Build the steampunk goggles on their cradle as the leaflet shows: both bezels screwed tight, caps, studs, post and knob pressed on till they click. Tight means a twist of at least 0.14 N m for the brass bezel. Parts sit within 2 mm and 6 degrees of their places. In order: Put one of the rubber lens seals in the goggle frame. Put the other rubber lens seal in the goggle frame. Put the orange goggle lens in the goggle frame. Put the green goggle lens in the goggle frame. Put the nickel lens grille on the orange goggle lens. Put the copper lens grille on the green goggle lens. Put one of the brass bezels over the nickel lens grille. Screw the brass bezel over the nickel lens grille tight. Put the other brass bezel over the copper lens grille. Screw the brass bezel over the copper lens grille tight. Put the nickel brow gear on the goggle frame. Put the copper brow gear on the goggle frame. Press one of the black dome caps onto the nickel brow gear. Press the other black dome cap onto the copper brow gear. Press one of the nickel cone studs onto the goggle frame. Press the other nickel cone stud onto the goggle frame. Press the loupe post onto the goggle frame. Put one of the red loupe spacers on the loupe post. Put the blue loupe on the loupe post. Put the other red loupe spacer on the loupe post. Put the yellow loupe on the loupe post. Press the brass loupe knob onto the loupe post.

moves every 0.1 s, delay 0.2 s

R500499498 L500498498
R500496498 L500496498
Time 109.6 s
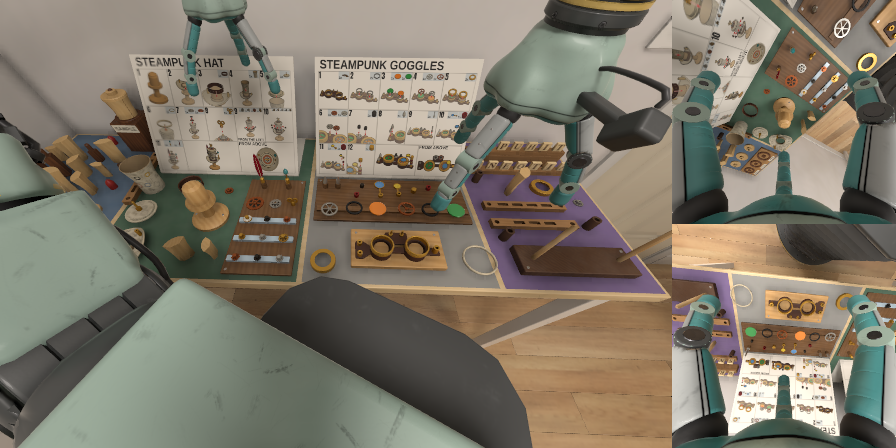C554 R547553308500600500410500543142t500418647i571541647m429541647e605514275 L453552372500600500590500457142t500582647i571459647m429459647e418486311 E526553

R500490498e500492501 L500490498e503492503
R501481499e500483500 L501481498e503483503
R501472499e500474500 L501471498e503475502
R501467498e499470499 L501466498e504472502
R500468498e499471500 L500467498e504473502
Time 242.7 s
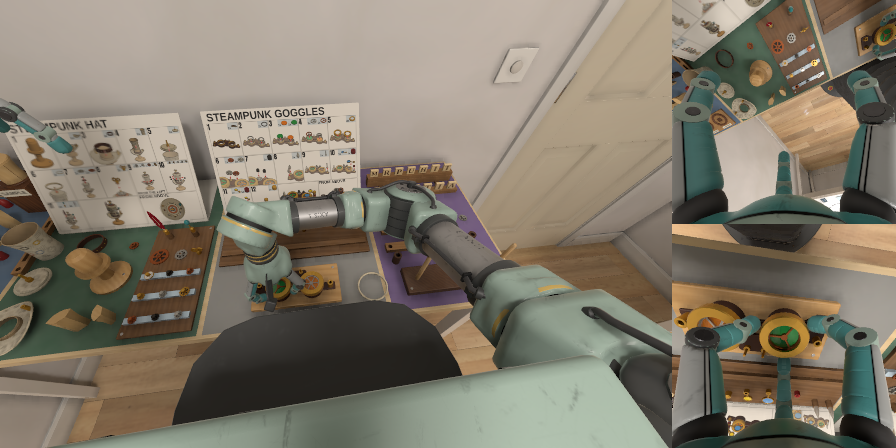C552 R466635308500600500404500526061t500461646i533519646m467519646e534587325 L382552320500600500599500515142t500582647i571459647m429459647e388486250 E492552

R501494500500445500500
R501497500500433500500
R501498500500428501500e502477508
R501499499500427500500
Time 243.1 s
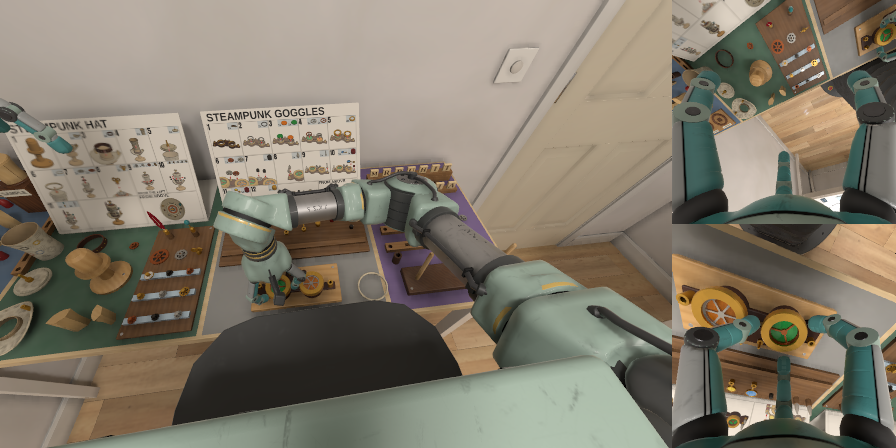C552 R466632308500600500400500498062t500461646i534520646m466519646e533582326 L382552320500600500599500515142t500582647i571459647m429459647e388486250 E492552

R501499499500427500500
R501499499500427500500
R501498499500427500500
R501498499500426500500
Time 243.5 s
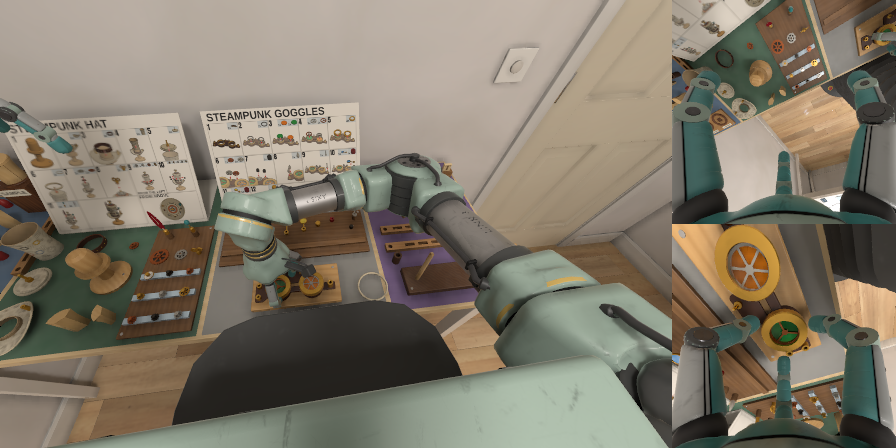C552 R466632308500600500433500426062t500461646i534520646m466519646e533574329 L382552320500600500599500515142t500582647i571459647m429459647e388486250 E492552

R502498499500426500500
R502499499500426500500
R501499499499427500500
R501499499499427500500
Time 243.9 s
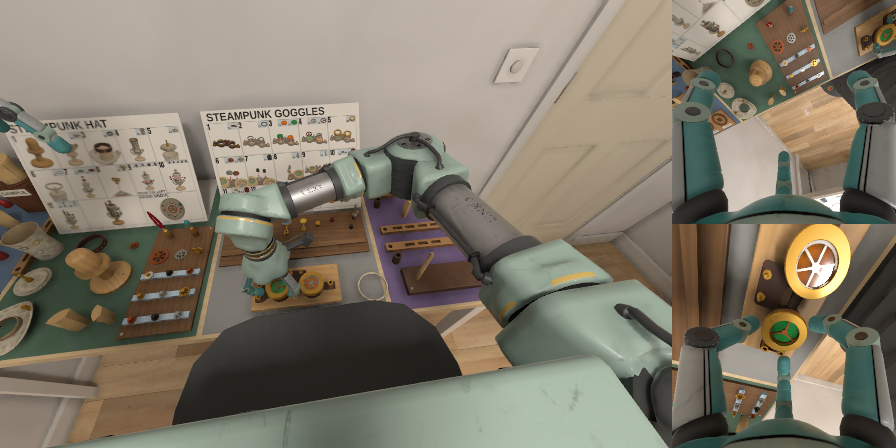C552 R466632308500600500510500400062t500461646i534520646m466519646e532565330 L382552320500600500599500515142t500582647i571459647m429459647e388486249 E492552

R501498499500427500500
R501498499500426501500
R501498499500426500500e494481499
R501499500500426500500
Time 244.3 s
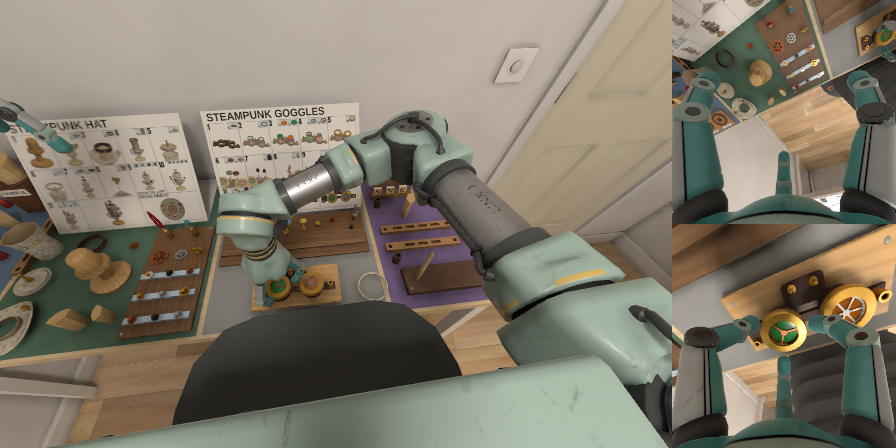C552 R466632308501600500580499440062t500461646i534520646m466519646e530557331 L382552320500600500599500515142t500582647i571459647m429459647e388486249 E492552

R501499500500427500500
R501499500500427500500
R501498499500427500500
R501498499500426500500
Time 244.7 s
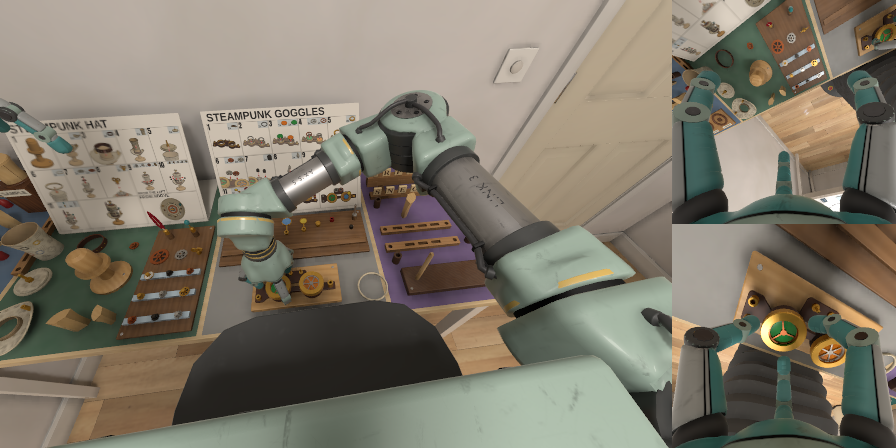C552 R466632308500600500598499518062t500461646i534520646m466519646e529550330 L382552320500600500599500515142t500582647i571459647m429459647e388486250 E492552

R501498499500426500500
R502499499500426500500
R501501499500439500500
R501506499500461500500
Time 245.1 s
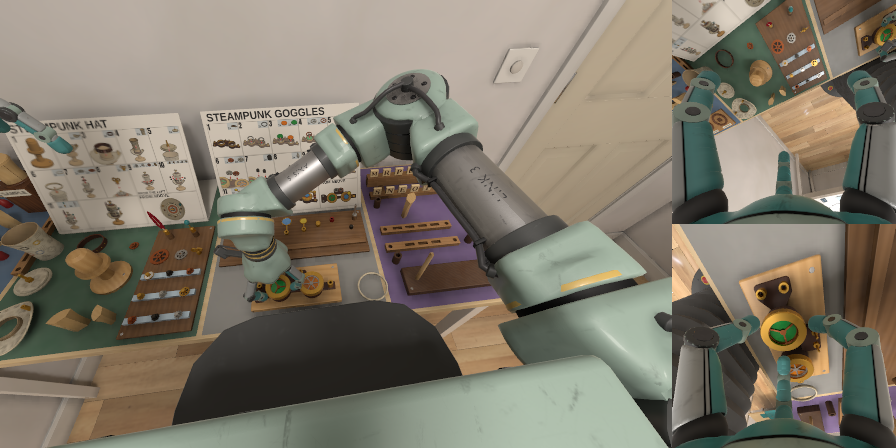C552 R466632308500600501553499585062t500461646i534520646m466519646e526544329 L382552320500600500599500515142t500582647i571459647m429459647e388486250 E492552

R501508499
R501508499
R501505499
R501502499
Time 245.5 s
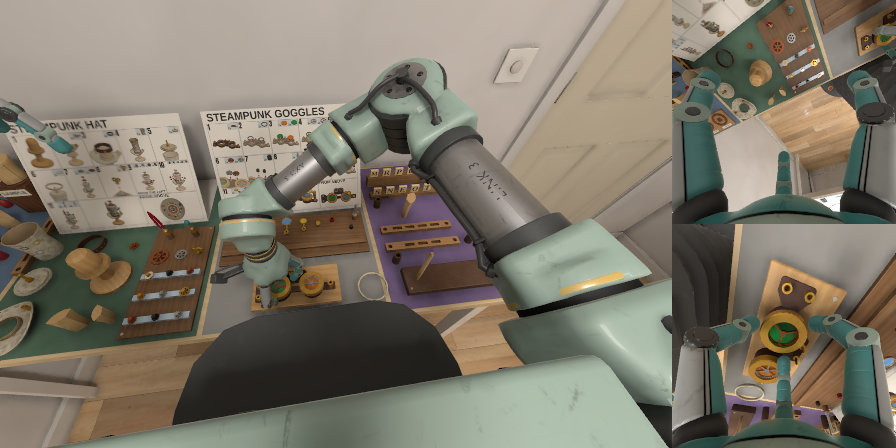C552 R466634308500600501502499600062t500461646i534520646m466519646e525541329 L382552320500600500599500515142t500582647i571459647m429459647e388486250 E492552

hold
hold
hold
Rt500504500i496497500m504498500
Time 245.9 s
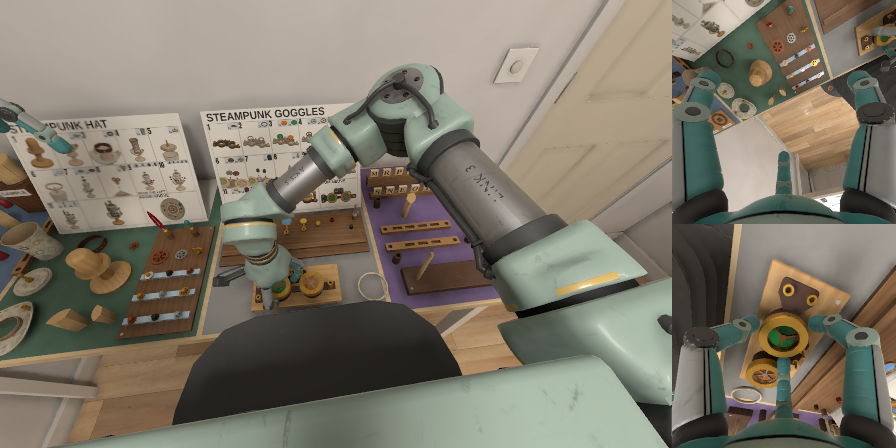C552 R466635308500600501501499600062t500461646i534520646m466519646e524542329 L382552320500600500599500515142t500582647i571459647m429459647e388486250 E492552

hold
Rt500504500
Rt500499500i496498500m501500500
Rt500504499i495497499m505497499
Rt500512497i486492495m515491495
R501499499500512500500t500520493i477487490m523486490
R501499499500534500500t500520493i476486489m524486489
R501499499500555500500
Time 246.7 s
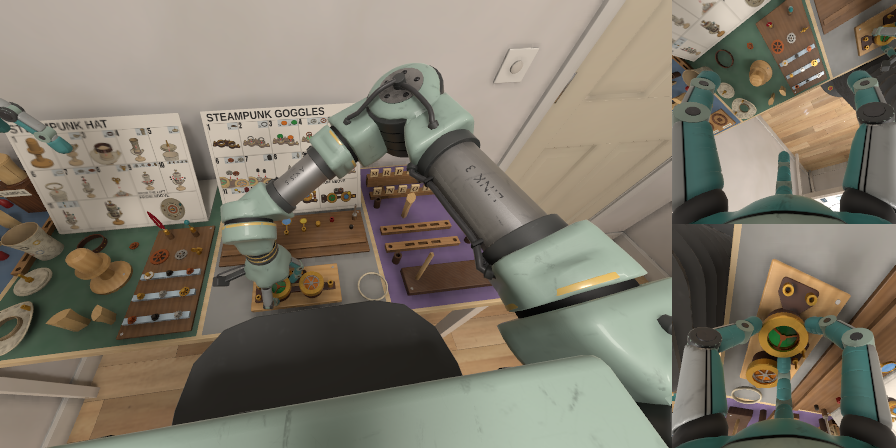C552 R466635308500600500501500600054t500464646i530517646m470517646e524542329 L382552320500600500599500515142t500582647i571459647m429459647e388486249 E492552

R501498499500568501500i477487490m523485490
R501499499500572501500e509522504
R501498499500574500500
R502499499500574500500
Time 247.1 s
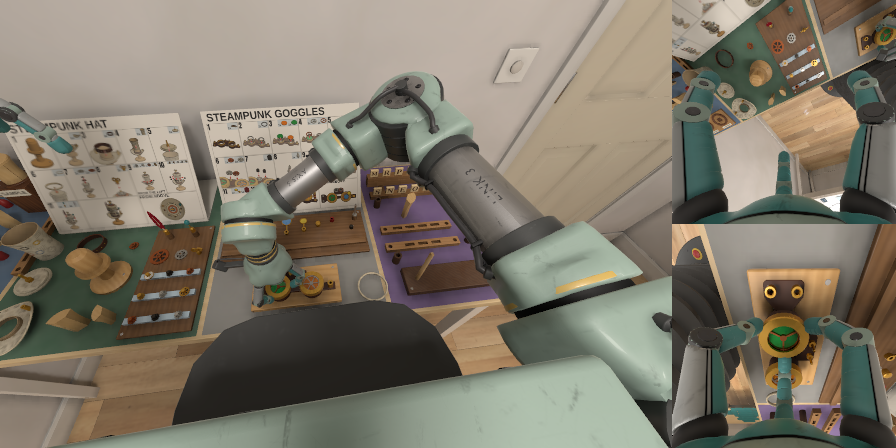C552 R466635308500600500548500588052t500466646i529517646m471518646e526546329 L382552320500600500599500515142t500582647i571459647m429459647e388486249 E492552

R501498499500574500500
R501499499500574500500
R501499499500574500500
R501499499500574500500
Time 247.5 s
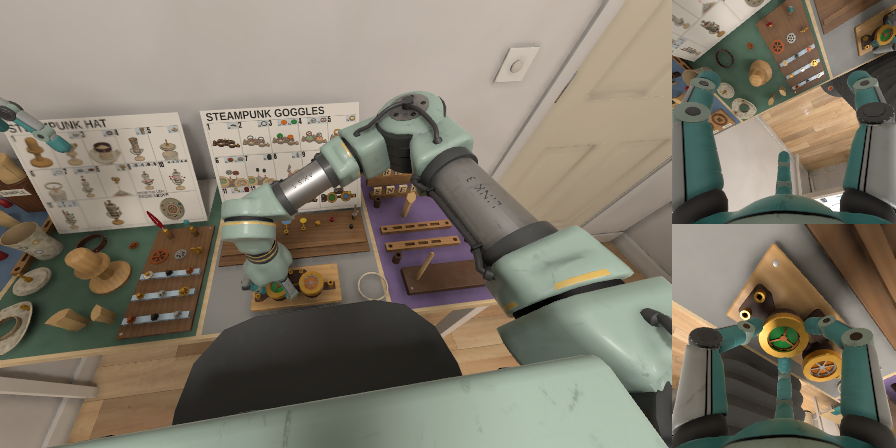C552 R466635308500600500597500524052t500466646i529517646m471518646e529552330 L382552320500600500599500515142t500582647i571459647m429459647e388486249 E492552

R501498499501574500500
R501499498500574500500e507527499
R501499499500574500500m522484490
R501499499500574500500
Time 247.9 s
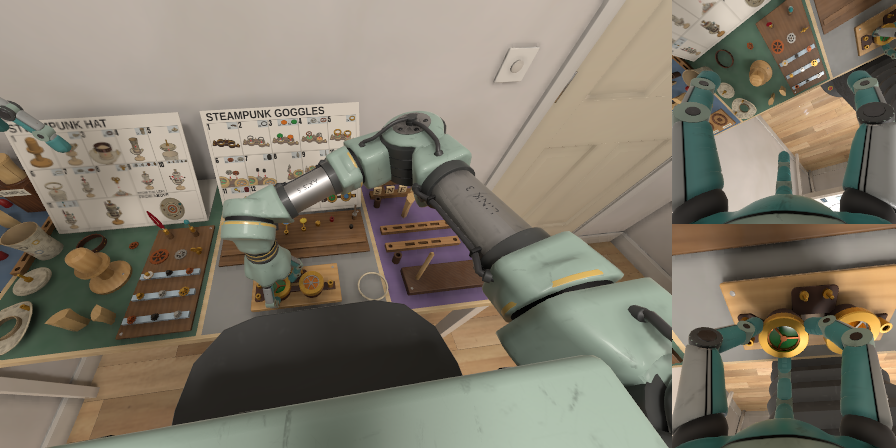C552 R466635308500600500583500445052t500466646i529517646m471518646e531559331 L382552320500600500599500515142t500582647i571459647m429459647e388486249 E492552

R501499499500575500500
R502499499500562500500
R502499499500540500500i475490490m521482490
hold
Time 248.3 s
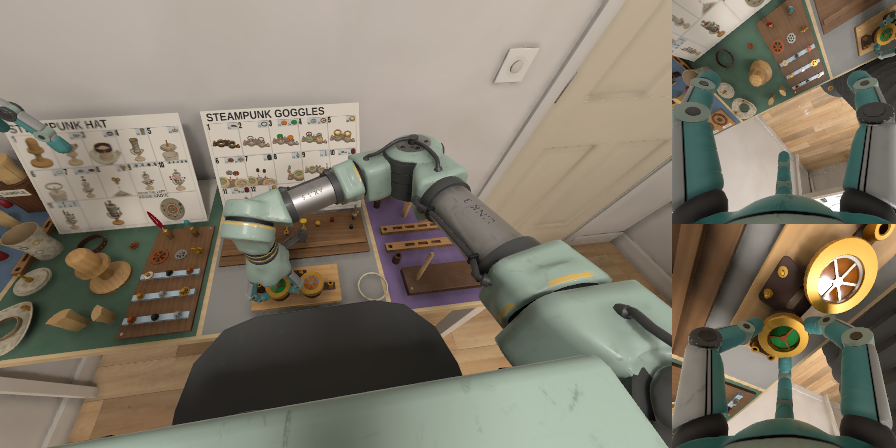C552 R466635308500600500515500401052t500465646i530516646m472518646e532568330 L382552320500600500599500515142t500582647i571459647m429459647e388486249 E492552

Ri471497491m518477490
Ri470499491m517476490
R501498498500502500500i470501490m517475489
hold
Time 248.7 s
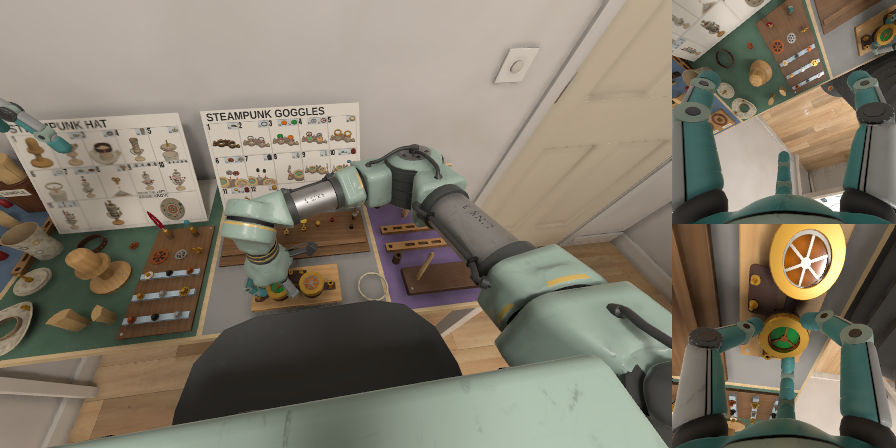C552 R466636308500600500482500402052t500466646i532510645m473522646e533571329 L382552320500600500599500515142t500582647i571459647m429459647e388486249 E492552

Ri471503491m518474489
Rt500514496i478498493m518484492
Rt500505499i493500499m506494499
Rt500499500i501500500m500501500
Rt500498500i501502500m499501500
Rt500497500i502503500m497502500
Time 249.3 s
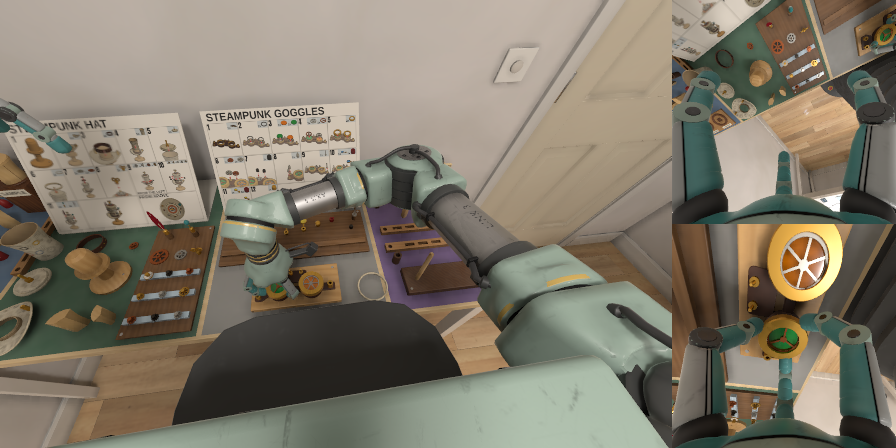C552 R466635308500600500481500402053t500465646i531510646m471520646e533571329 L382552320500600500599500515142t500582647i571459647m429459647e388486249 E492552

hold
hold
R501499500
R501497500
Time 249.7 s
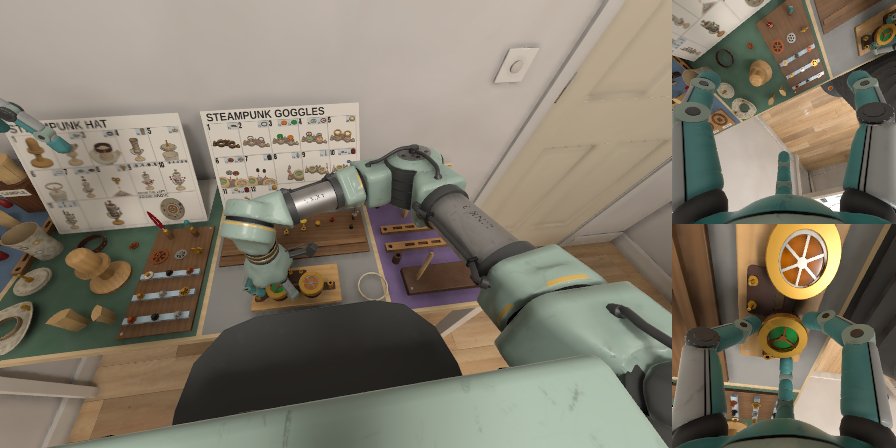C552 R466635308500600500480500402059t500462646i534512646m468522647e533571330 L382552320500600500599500515142t500582647i571459647m429459647e388486249 E492552

R501489500i501504500m499499500
R501480499
R501472499
R501471499t500499500i500503500m499499500
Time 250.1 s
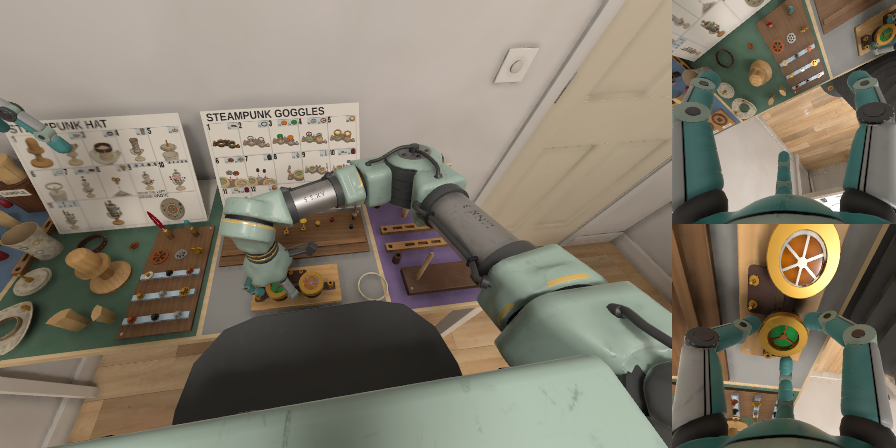C552 R466634308500600499480499402061t500462646i534514646m467522647e533571330 L382552320500600500599500515142t500582647i571459647m429459647e388486249 E492552

R501478499i500503500m499499500
Rm499499500
hold
R501497499
